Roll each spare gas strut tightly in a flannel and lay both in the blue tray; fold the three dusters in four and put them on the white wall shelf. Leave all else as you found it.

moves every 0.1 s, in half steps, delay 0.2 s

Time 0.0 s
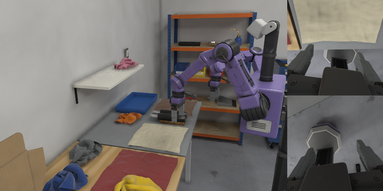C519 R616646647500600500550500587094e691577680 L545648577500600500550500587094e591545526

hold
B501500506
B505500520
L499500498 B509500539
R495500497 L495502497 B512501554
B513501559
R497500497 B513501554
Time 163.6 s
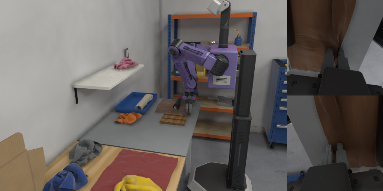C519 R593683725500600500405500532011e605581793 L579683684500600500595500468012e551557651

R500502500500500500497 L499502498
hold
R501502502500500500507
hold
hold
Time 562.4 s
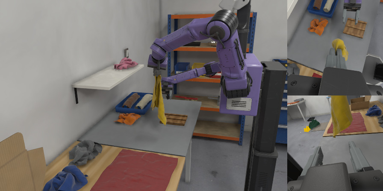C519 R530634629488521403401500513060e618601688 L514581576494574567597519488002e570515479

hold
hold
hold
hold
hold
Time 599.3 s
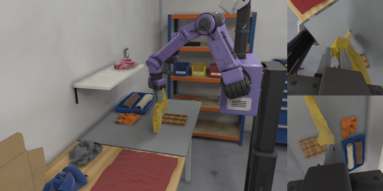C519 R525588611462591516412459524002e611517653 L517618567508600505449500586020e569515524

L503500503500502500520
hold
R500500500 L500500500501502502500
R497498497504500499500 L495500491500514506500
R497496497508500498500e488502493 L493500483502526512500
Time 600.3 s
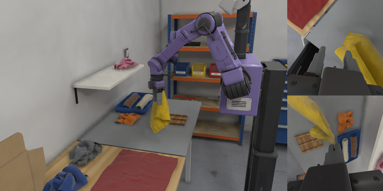C519 R524586610464590525411458520002e607516648 L515619564500600504473496596043e568514521

R497494497511500497500 L491500478501542518500
R497492497511500497500 L491500478501542516500
R498492499511500497500 L491500478501542516503
R495492497513500496500 L489500478501542518500
R495494497513500496500 L489500478501542518500
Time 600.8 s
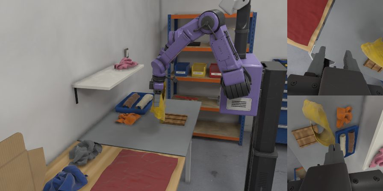C519 R523584610466588533410459517002e605515643 L513619560489599507504493600044e570512515

R495492497513500496500 L490500480501542518500
R497494497513500496500 L492498480501542516500
R498492499511500497500 L492498481501542516500
R498494499511500497500 L492498481501540516503
R498494499 L496500487502528512500
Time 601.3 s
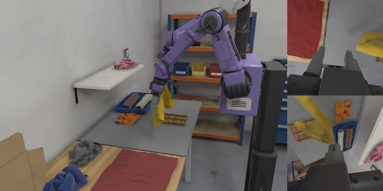C519 R522583609469586542409461513002e603514637 L511619555479597513536495593046e570511508

L498500492
hold
hold
hold
hold
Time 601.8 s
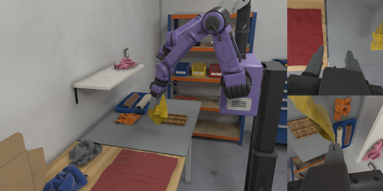C519 R521582609470584545408462511002e602514634 L510619553475595517550497587049e570511502

hold
hold
R499498498506500498500 L496500495500514506500
R498496499510500497500 L495500489503528510500
R498496499 L492506494510536514500
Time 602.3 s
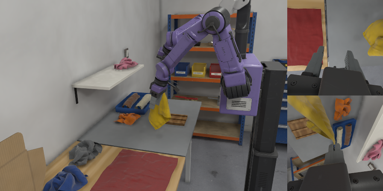C519 R521582609470584545408461511002e602514634 L510619553475595517550497587049e570511502

L492512502520536511503
L493518511528536508500
L495520518530536508500
L496520520530536508500
L496518520531536507500
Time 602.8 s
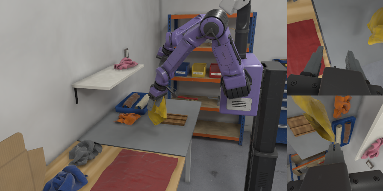C519 R521581609471583549408462510002e601513631 L508621553474590534570493571052e566514491

L497516518531536507500
L496516516531536507500
L496516516531536507500
L496518516531536507503
L496518516531534507500
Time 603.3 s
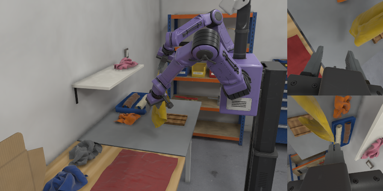C519 R521582609471583549408462510002e601513631 L508625557483579559587484547052e554530469

L496516516530534508500
L498516513530534508500
L497516511531534507500
L497516509531536507500
L497516509531536507503
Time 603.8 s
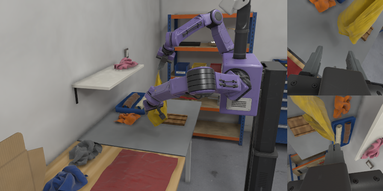C519 R521582609471583549408462510002e601513631 L507629561497563577596481519055e547558452

L499514511531536507500
L502516512531536507500
L502514512531536507500
L501516510531534507500
L501516510531534507500
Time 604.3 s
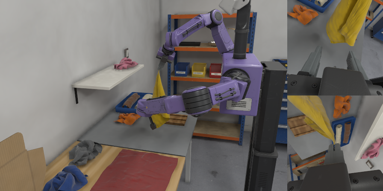C519 R521582609471583549408462510002e601513631 L507632563516545588598485489058e544575451

L501516510531534507500
L501516510531536507500
L500514508531534507500
L500510506523524506500
hold
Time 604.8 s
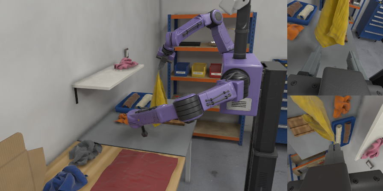C519 R521582609471583549408462510002e601513631 L507635565538526589592495462058e538584459

hold
hold
hold
hold
hold
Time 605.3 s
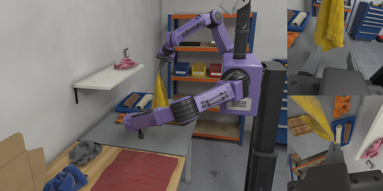C519 R521581609471583549408462510002e601513631 L507636565544520587589500455058e535588464

hold
hold
L501500502
hold
hold
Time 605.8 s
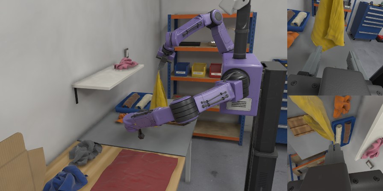C519 R521582609471583549408462510002e601513631 L507636566544520587589500455058e535588464

hold
hold
hold
hold
hold
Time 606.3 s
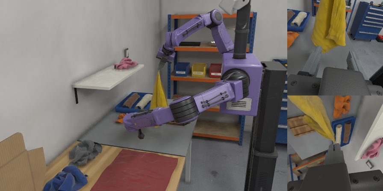C519 R521582609471583549408462510002e601513631 L507636566544520587589500455058e535588464

hold
hold
hold
hold
hold
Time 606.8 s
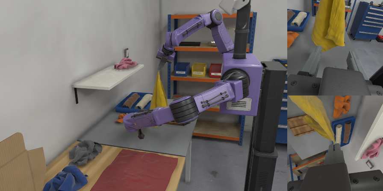C519 R521582609471583549408462510002e601513631 L507636566544520587589500455058e535588464

hold
hold
hold
hold
hold
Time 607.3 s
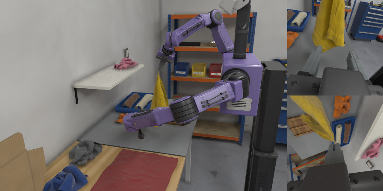C519 R521582609471583549408462510002e601513631 L507636566544520587589500455058e535588464

hold
hold
hold
hold
hold
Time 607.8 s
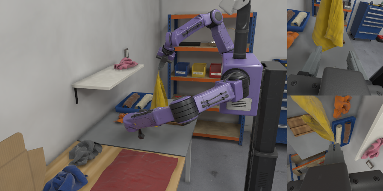C519 R521582609471583549408462510002e601513631 L507636566544520587589500455058e535588464

hold
hold
hold
hold
hold
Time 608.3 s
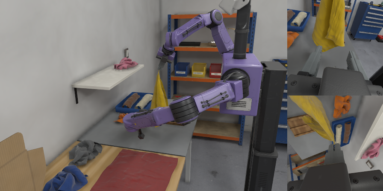C519 R521582609471583549408462510002e601513631 L507636566544520587589500455058e535588464

hold
hold
hold
hold
hold
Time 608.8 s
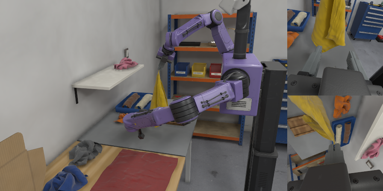C519 R521582609471583549408462510002e601513631 L507636566544520587589500455058e535588464

hold
hold
hold
hold
hold
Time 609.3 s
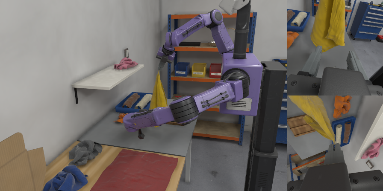C519 R521582609471583549408462510002e601513631 L507636566544520587589500455058e535588464

R500496500500488500500 L502498506500504500500
R500492500500478500500 L502498512498508501500
R499488502500470500500e510506547 L503496518498512501500
R499488504500468500500 L503496522498512501500
R499488502500468500500 L503496522498512501500
R499490502500468500500 L503496522500512500500
R500488500500468500500 L504496520500512500500
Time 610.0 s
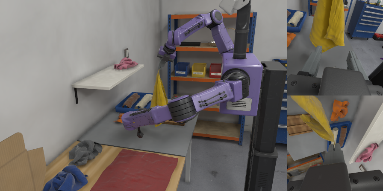C519 R521580609465583544408462496002e603514637 L507636568549521585587500450058e533588467

R500488500500466500500 L504498520501512502500
R500488500501466502500 L504498520499512502500
R500488500500466500500 L504496522498512501500
R500488500500468500500 L504496522498512501500
R500488500500468500500 L504496520498510501497
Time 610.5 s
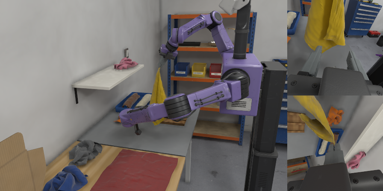C519 R521578609455582534411462474002e605516647 L508635572556522580582500442058e530589474

R500488500498468501500e507526550 L502498520498510501500
R500488500500468500500e505528551 L504498520500512500500
R500486500500468500500 L502498520500512500500
R501488502500468500500 L504496520500512500500
R502488499500466500500 L504496520499512502500
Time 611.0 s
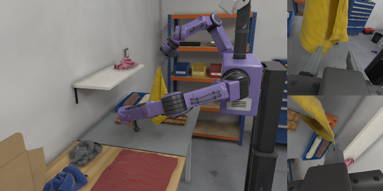C519 R521575609448582522420462454002e607521657 L508635577562523575577500436055e527589480

R502488499498466501500 L504496520499512502500
R502488499500468500500 L504496520499512502500
R502488499500470500500 L501498518498510501500
R502492499500478500500 L502498514500508500500
hold
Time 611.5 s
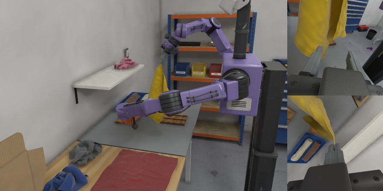C519 R521572609444582509433462436002e609526665 L509634581569524569571500429055e526589488

hold
hold
hold
hold
hold
